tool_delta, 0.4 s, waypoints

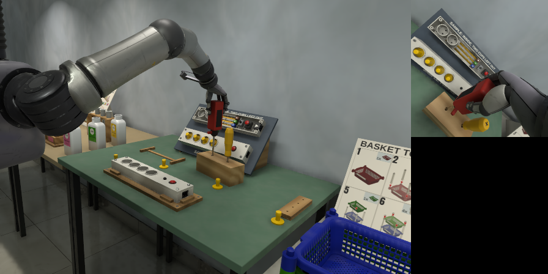R 42 191 1096, -2 100 8, 72 -4 69, 37, tips 12 18 105, 18 68 106, 2 65 106, -11 66 102. Base. Camera 433, 1 26 97, 100 -5 0

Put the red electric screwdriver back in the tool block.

R498498541500500500485t499528491i500496499m501479493r500496499
